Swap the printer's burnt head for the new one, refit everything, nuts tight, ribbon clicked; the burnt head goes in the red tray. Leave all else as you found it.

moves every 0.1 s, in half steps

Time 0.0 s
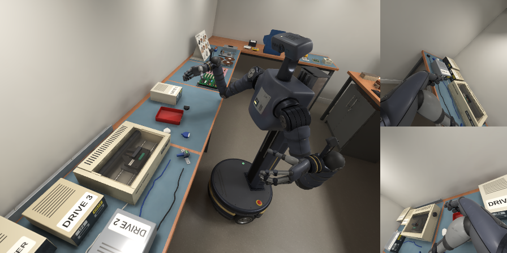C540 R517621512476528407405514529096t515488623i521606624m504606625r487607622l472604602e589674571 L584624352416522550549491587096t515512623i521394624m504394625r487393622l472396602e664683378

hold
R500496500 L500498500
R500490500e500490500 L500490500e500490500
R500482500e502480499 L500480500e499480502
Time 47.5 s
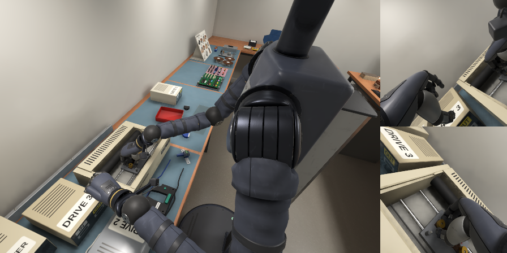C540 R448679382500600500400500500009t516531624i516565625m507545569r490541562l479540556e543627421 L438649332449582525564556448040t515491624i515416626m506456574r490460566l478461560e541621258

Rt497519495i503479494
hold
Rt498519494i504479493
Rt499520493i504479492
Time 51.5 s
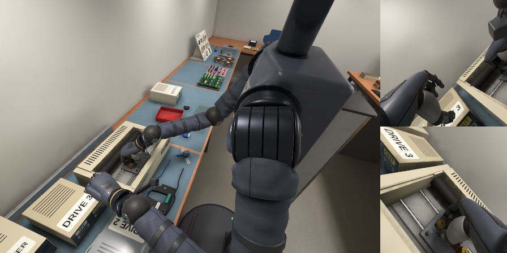C540 R448679382500600500400500500007t515532624i516563626m507545569r490541562l479540556e543627421 L438649332449582525564556448040t515491624i515416626m506456574r490460566l478461560e541621258

Ri503479493
Rt498519494
Rt499520494i504479493
Rt500521494
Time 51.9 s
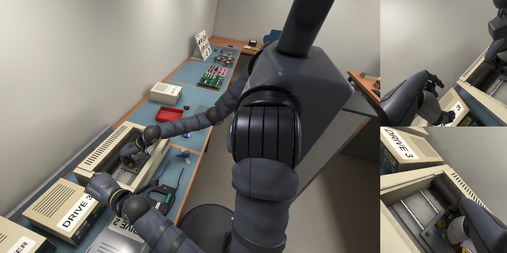C540 R448679382500600500400500500005t512533624i515562626m507545569r490541562l479540556e543627421 L438649332449582525564556448040t515491624i515416626m506456574r490460566l478461560e541621258

Rt501522494i504479493
Rt502522494
Rt503522494
Ri501478492
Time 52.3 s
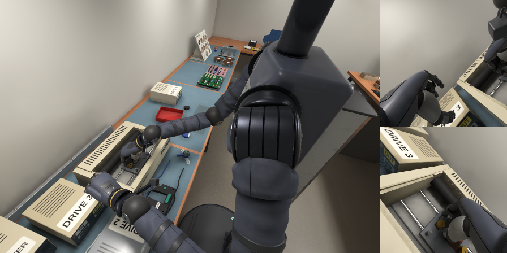C540 R448679382500600500400500501003t508535625i521562626m507545569r490541562l479540556e543627421 L438649332449582525564556448040t515491624i515416626m506456574r490460566l478461560e541621258

Rt495503499i505495499
Rt494500499i506498499
Rt495498500i503501500
Rt499496501i500503500
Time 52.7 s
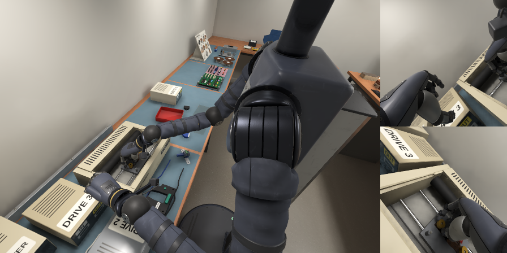C540 R448679382500600500400500501000t501537624i529559626m507545569r490541562l479540556e543627421 L438649332449582525564556448040t515491624i515416626m506456574r490460566l478461560e541621258

Rt505493501i494506500
Rt512493500i488507500
Rt514494500i488505500
Rt510500499i492499499
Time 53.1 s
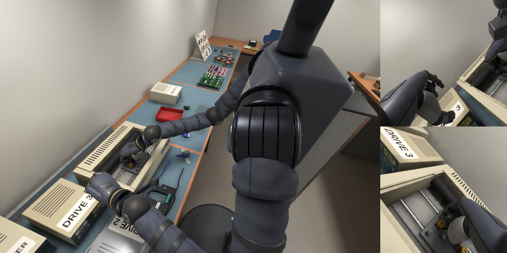C540 R448679382500600500400500500010t511530624i518566626m507545569r490541562l479540556e543627421 L438649332449582525564556448040t515491624i515416626m506456574r490460566l478461560e541621258

Rt505510498i498489498
Rt502519495i502481495
Rt501520494i503479494
Rt497518494i503479493
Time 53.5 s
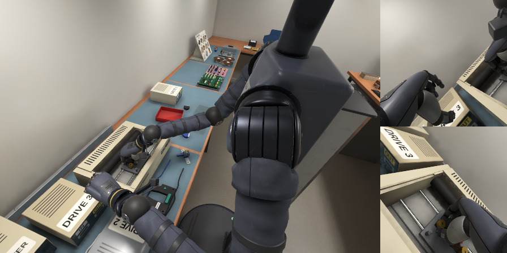C540 R448679382500600500400500500005t515533624i515563626m507545569r490541562l479540556e543627421 L438649332449582525564556448040t515491624i515416626m506456574r490460566l478461560e541621258

Rt498519494i504479493
hold
Rt499521493i504479492
Ri503479492
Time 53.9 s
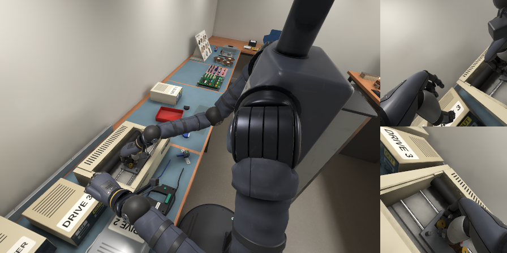C540 R448679382500600500400500500005t512534624i517562626m507545569r490541562l479540556e543627421 L438649332449582525564556448040t515491624i515416626m506456574r490460566l478461560e541621258

Rt502522494
Ri502479493
Rt504522495i500478493
hold
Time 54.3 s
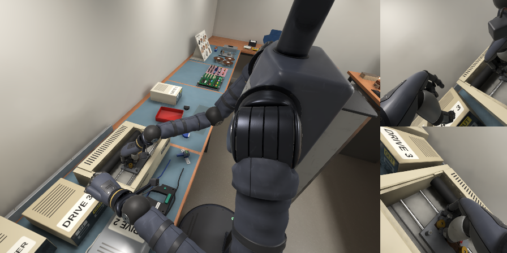C540 R448679382500600500400500501001t507536624i523560627m507545569r490541562l479540556e543627421 L438649332449582525564556448040t515491624i515416626m506456574r490460566l478461560e541621258

Rt495501500i504497499
Rt494498500i504501499
Rt497496500i503503499
Rt502494500i497505500
